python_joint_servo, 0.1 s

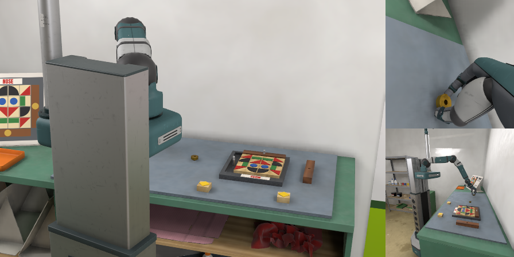R joints -39 75 74 -8 -18, 576 418 29, 15 -12 -98, 61 79 0, 13, tips 15 26 125, 15 63 125, 6 44 71. Torso joints 810. Base. Camera -1081 -833 821, 82 47 -33, 51 -86 2
arm.servo_j([-0.674, 1.313, 1.299, -0.138, -0.308])
arm.gripper.move(0.013)
arm.move_thumb(0.015, 0.026, 0.125)
arm.move_index(0.015, 0.063, 0.125)
arm.move_middle(0.006, 0.044, 0.071)
torso.move(0.810)
base.move(0.000, 0.000, 0.000)

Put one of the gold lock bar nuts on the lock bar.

arm.gripper.move(0.000)
arm.move_thumb(0.016, 0.035, 0.123)
arm.move_index(0.016, 0.055, 0.123)
arm.move_middle(0.006, 0.044, 0.069)
